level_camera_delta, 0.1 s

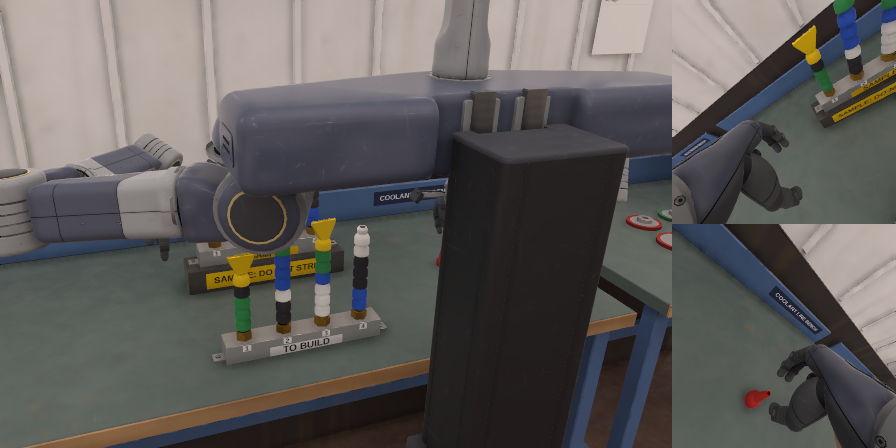R 290 617 1372, 13 98 13, -10 -12 99, 38, tips 15 20 124, 24 73 125, 6 73 125, -10 40 66, -22 39 59. L -328 504 1038, 0 100 0, 48 0 -87, 60, tips 15 -9 124, 24 -85 126, 6 -85 126, -10 -41 65, -21 -39 59. Base. Camera 1555, 1 40 92, 100 -2 0

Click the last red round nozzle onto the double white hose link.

R499511500501499499495t500504500i500496500m500495500r500500500l500500499 L500500500500500500501t500500500i500500500m500500500r500500500l500500500 B500500500
